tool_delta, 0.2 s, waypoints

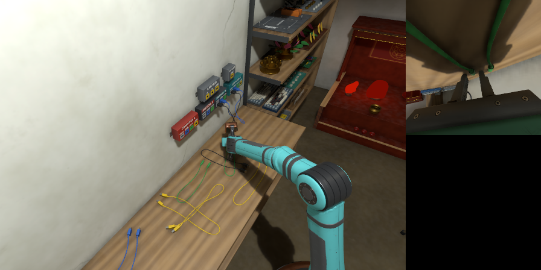R 102 1015 1039, -4 60 80, -100 0 -5, 26. Camera 1037, -4 68 73, 100 6 0

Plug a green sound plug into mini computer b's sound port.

R505500504500500500500
